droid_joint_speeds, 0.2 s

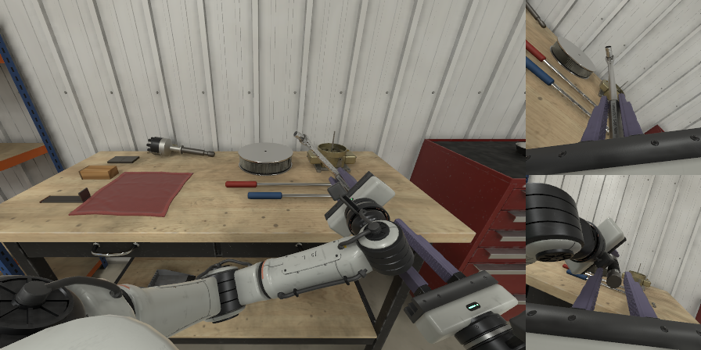R joints 26 8 -35 100 -102 25 -57, 541 122 130, 48 86 17, 85 -50 15, 42. L joints 42 15 -42 104 -45 -97 -67, 621 276 162, 75 66 -7, 42 -39 82, 21. Torso joints 321. Camera 136 65 420, 63 63 -45, 71 -71 0

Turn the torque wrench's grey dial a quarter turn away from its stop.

[0.00, 0.01, 0.00, -0.01, 0.02, 0.00, -0.01, 0.99, 0.00, 0.00, 0.00, 0.00, 0.00, 0.00, 0.00, 1.00, 0.000]
